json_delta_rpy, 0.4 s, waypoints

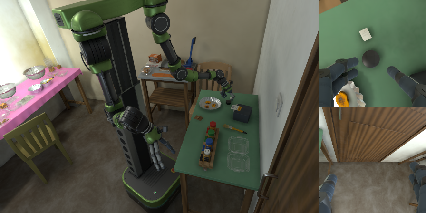R 525 -298 390, 69 -13 -72, 27 -87 41, 126, tips 0 -75 146, 12 74 147, -12 74 147. L 379 653 70, 6 30 -95, 98 -20 0, 52, tips 0 35 146, 12 -34 147, -12 -34 147. Base. Camera 919 -687 1091, -57 56 -61, 76 64 -11

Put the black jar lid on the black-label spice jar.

{"right": {"position": {"x": 0.1, "y": -0.1, "z": -0.1}, "index": {"index_x": 0.0, "index_y": -0.1, "index_z": 0.0}, "middle": {"middle_x": 0.0, "middle_y": -0.1, "middle_z": 0.0}}, "left": {"position": {"x": 2.5, "y": 15.5, "z": -50.7}, "rotation": {"roll": 0.4, "pitch": 0.3, "yaw": 3.0}, "thumb": {"thumb_x": 0.0, "thumb_y": -0.4, "thumb_z": 0.1}, "index": {"index_x": 0.0, "index_y": -0.3, "index_z": 0.0}, "middle": {"middle_x": 0.0, "middle_y": 0.1, "middle_z": 0.1}}, "base": {"forward": 0.0, "left": 0.1, "turn_left": 0.0}}
